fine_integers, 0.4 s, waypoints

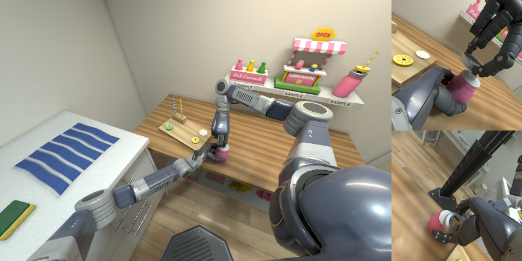R 446 -274 153, 0 0 -100, -89 46 0, 52, tips 15 11 125, 24 79 125, 6 78 125, -10 42 56, -22 42 51. L 426 -282 57, -30 -89 -35, -95 32 0, 58, tips 15 -11 124, 21 -83 125, 3 -85 125, -12 -84 121, -28 -80 109. Base. Head -19 47. Camera 109 -28 641, 65 -22 -73, -32 -95 0
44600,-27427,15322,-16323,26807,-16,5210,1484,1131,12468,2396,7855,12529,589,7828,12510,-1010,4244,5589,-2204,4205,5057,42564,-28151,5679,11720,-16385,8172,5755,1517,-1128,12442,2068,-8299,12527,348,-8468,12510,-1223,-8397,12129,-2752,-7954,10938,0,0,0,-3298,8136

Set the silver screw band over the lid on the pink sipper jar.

42496,-28109,14001,-18260,25581,-14,3741,1597,3348,12164,2277,6678,12419,550,6777,12299,-1059,4192,5647,-2133,4121,5121,42551,-28160,5612,11741,-16356,8132,4287,1653,-5230,11343,2008,-6054,12149,401,-7003,12219,-1150,-7793,12076,-2747,-7937,10940,-5,-12,5,-3290,8137
